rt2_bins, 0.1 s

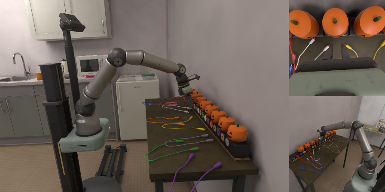R 683 4 77, 32 2 -95, 6 -100 0, 25. Base. Camera 402 -1018 418, 0 97 -26, 100 -1 -5

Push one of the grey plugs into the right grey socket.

0 126 106 127 128 125 130 198 128 128 128
